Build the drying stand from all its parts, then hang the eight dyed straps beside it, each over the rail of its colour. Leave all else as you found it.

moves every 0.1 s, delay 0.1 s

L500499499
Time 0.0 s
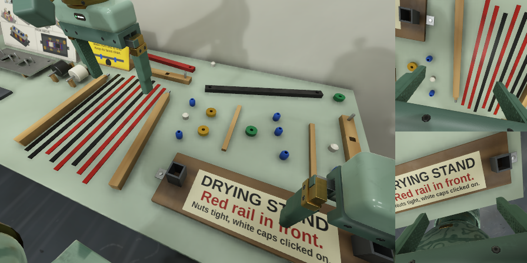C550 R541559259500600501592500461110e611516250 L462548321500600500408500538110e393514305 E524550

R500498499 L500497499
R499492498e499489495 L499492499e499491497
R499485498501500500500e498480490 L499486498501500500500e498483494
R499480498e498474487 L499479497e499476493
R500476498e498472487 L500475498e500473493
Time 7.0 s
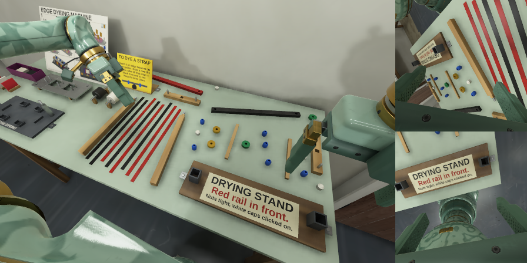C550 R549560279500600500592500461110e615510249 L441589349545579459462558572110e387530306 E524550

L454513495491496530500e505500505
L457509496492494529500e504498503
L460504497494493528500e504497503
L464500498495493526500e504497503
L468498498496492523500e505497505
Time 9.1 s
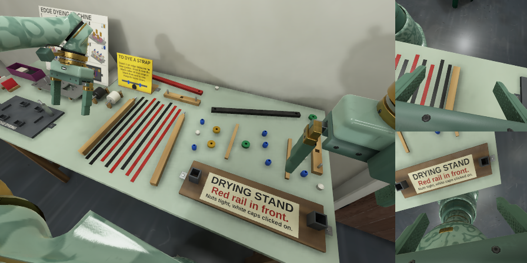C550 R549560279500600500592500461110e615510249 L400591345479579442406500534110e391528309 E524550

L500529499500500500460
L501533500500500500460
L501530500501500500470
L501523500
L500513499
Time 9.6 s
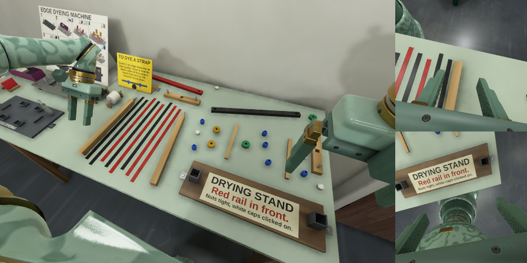C550 R549560279500600500592500461110e615510249 L400607344478579442406500535040e393536312 E524550

hold
hold
L500499500
hold
hold
L501512499
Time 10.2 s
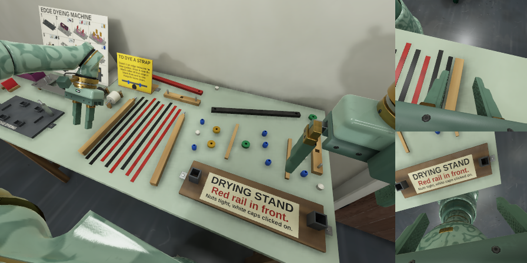C550 R549560279500600500592500461110e615510249 L400609344479579443406500535040e393536312 E524550

L501525497500499500500
L501530497
L501529497
L501528498501500500500
L501525499
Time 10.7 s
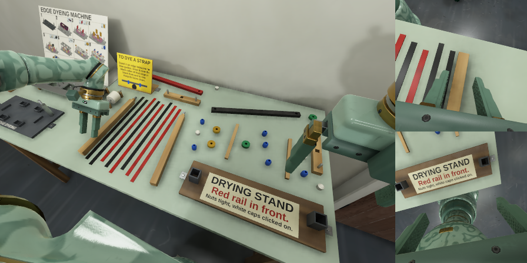C550 R549560279500600500592500461110e615510249 L401623343479579442406500534040e397544314 E524550

L500516500
L500507500
hold
hold
L500499499500500500460
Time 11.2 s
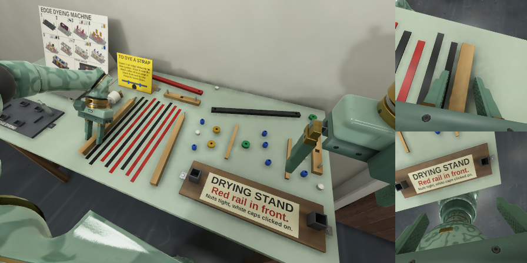C550 R549560279500600500592500461110e615510249 L401629343479579443406500534040e398546315 E524550

hold
hold
hold
hold
hold
hold
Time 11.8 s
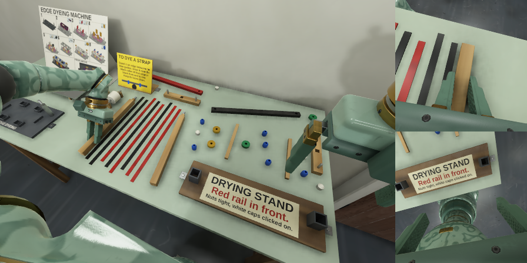C550 R549560279500600500592500461110e615510249 L401629343479579443406500534021e398546315 E524550

hold
hold
hold
L503484499501501499500
L509469499501503497500
L519467498502507493500
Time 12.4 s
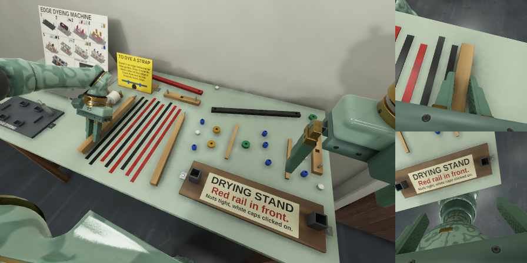C550 R549560279500600500592500461110e615510249 L403622343479580444407501536021e395543313 E524550

L528473497503510489500
L533480495504512487500
L533486493504513487500
L533490492504512487500
L533491491505512486500
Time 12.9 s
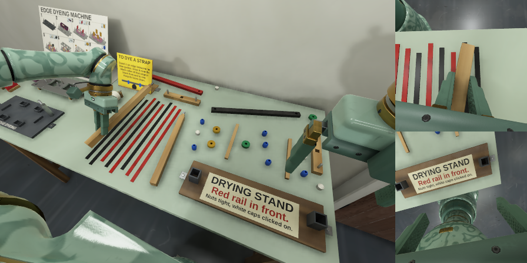C550 R549560279500600500592500461110e615510249 L420612341486588455419517557021e390538309 E524550

L533492490505512486500
L533492489505512487500
L533492488505512487500
L532492488505513486500
L533493488505513486500
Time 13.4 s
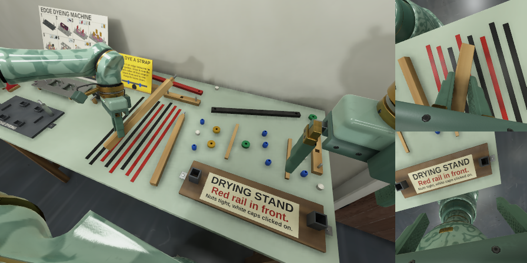C550 R549560279500600500592500461110e615510249 L438608335499594466441527576021e387538306 E524550

L533493487505512487500
L533492486505512487500
L533492486505512486500
L532492486506512486500
L532492486506512486500
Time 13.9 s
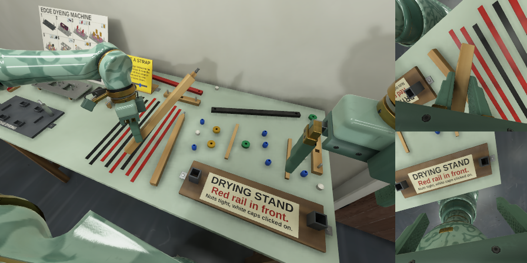C550 R549560279500600500592500461110e615510249 L457604329515596475469528591021e387539306 E524550

L533492485505512486500e502498502
L533492485505513487500
L533492485506512487500
L532492484506512486500
L532492483505512486500
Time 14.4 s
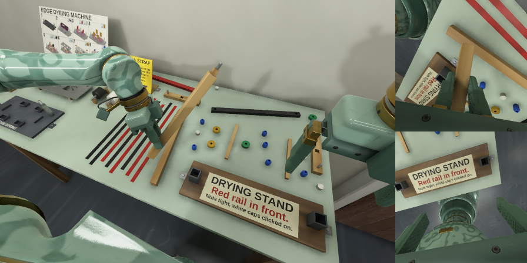C550 R549560279500600500592500461110e615510249 L475600321533592481498521598021e389539308 E524550

L532492483505512486500
L532492483506512486500
L532493483506512486500
L531495482505512486500
L529499483505511486500e511504508
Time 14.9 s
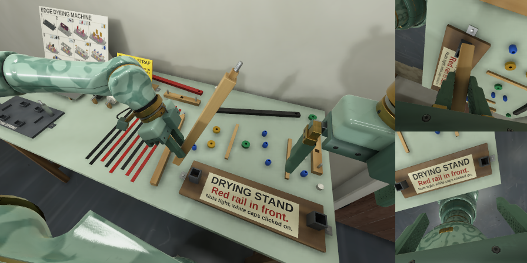C550 R549560279500600500592500461110e615510249 L493597312551584481524507597021e393542312 E524550

L522507487504508489500e509507506
L514513492502505493500e507510504
L507510496501503496500
L502504499
hold
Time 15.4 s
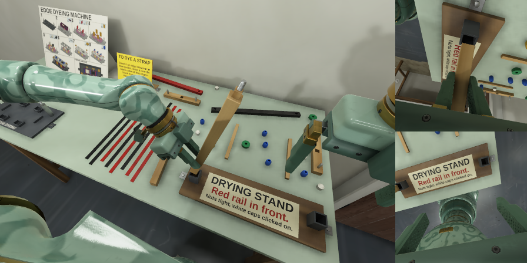C550 R549560279500600500592500461110e615510249 L500601308558579479534500594021e396544314 E524550

hold
L497501500497500494500
L495503502495500487500
L493503503494499485500
L493503503494499486500
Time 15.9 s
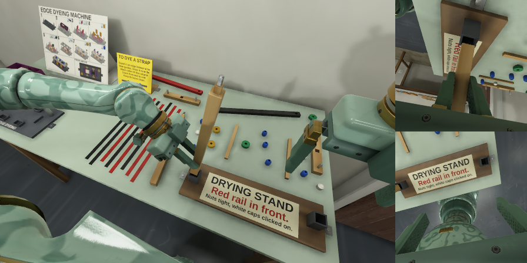C550 R549560279500600500592500461110e615510249 L498602309569568475534500594021e391547309 E524550

L496504502497499491500
L499504501
L500504499
L500505499
L500504499
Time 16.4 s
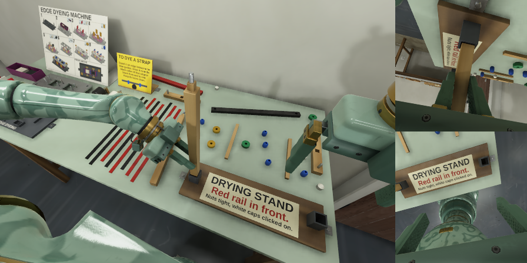C550 R549560279500600500592500461110e615510249 L497605309575561474533500594021e388549306 E524550

L500503500
hold
L500502500
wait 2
L500504500
L500507500
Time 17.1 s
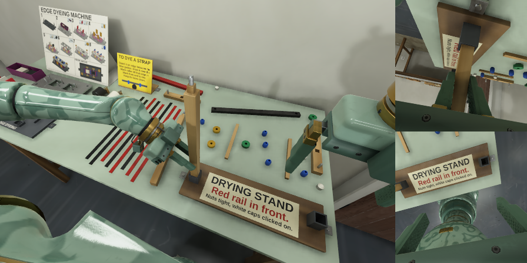C550 R549560279500600500592500461110e615510250 L497605310575561474533500594021e389550306 E524550

L500508500
L500508500
L500507500
hold
hold
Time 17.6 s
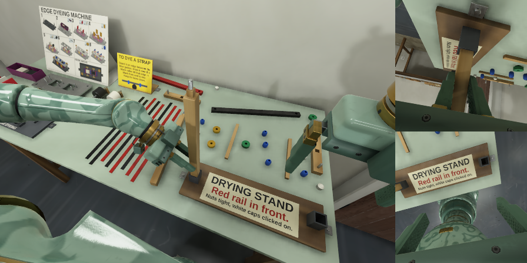C550 R549560279500600500592500461110e615510250 L497607310575561474533500594021e389550306 E524550

hold
L500509500
L500514500
L500516500
L500517500
L500517500
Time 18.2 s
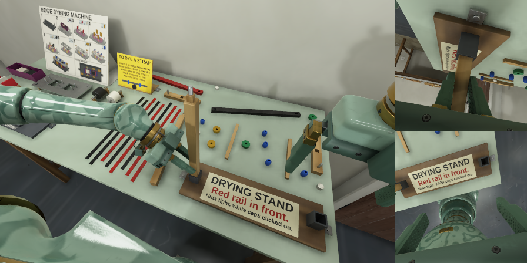C550 R549560279500600500592500461110e615510250 L497611310575560474533499594021e390552307 E524550

L500515500
L500511500
hold
hold
hold
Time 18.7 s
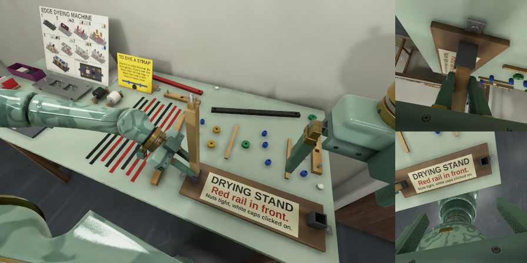C550 R549560279500600501592500461110e615510250 L497614310575560474533499594021e390553307 E524550

L500504500
L500500500
hold
L500500500500500501519
hold
hold
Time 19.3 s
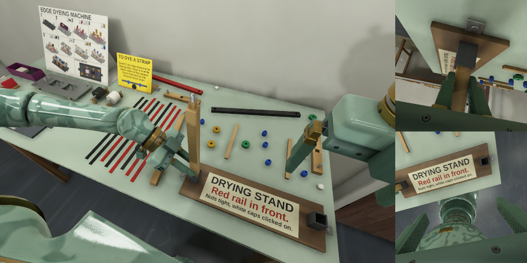C550 R549560279500600500592500461110e615510249 L497614309575561474533500594040e390553307 E524550

hold
L498498500
L488490504
L478482510
L472479520497499504500
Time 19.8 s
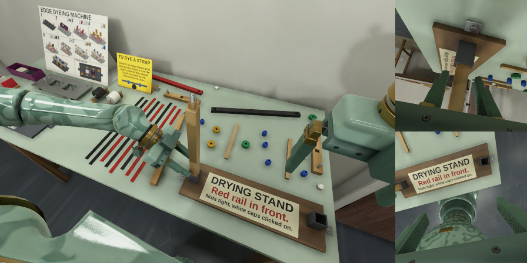C550 R549560279500600500592500461110e615510249 L492610312575561474533500594040e386550304 E524550

L471482529495497509500
L476488531494495512500
L481495529493494514500
L484499526493492515500
L485501522493491515500
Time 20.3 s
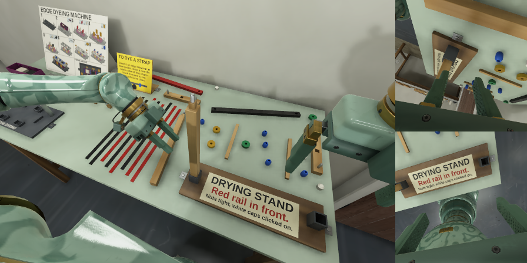C550 R549560279500600500592500461110e615510249 L479604327563573473521518596040e385545303 E524550

L486502519494492515500
L487502518495492515500e509494510
L487502517495491515500e508493509
L487502516495490514500
L486502516496490514500
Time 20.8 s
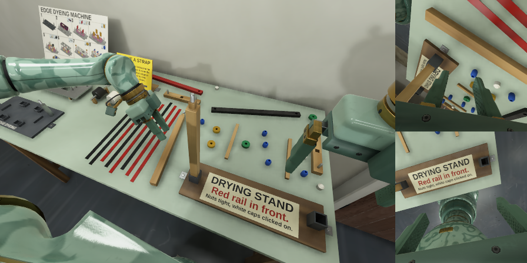C550 R549560279500600500592500461110e615510249 L471605336546585473497532595040e389542308 E524550

L487502515496491515500
L487502513496491515500
L488501513496490514500
L487501513496490514500
L487502512496491515500
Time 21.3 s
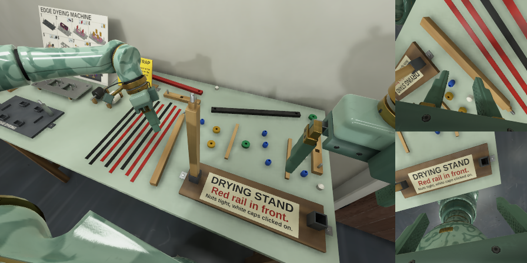C550 R549560279500600500592500461110e615510249 L463606344527592472471536589040e395541313 E524550

L488501511496490515500
L488501511497490514500
L488500511497491514500
L487500510497490514500
L488500509497490515500
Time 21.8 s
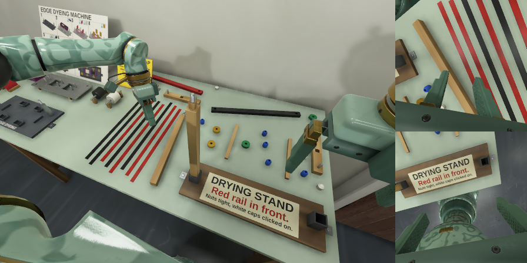C550 R549560279500600500592500461110e615510249 L456607350507594468445531578040e402538318 E524550

L488500509497490515500
L488500509498490514500
L488499509498490514500
L488499508498490515500
L488499507498490515500
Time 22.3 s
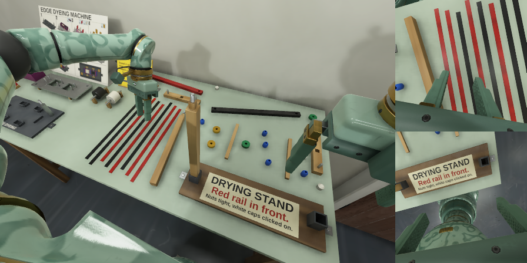C550 R549560279500600500592500461110e615510249 L450607355489592462425517563040e410537323 E524550

L488499506498490514500
L489498506498490514500
L490499505498492512500
L493499504499494509500
L496499502500497505500
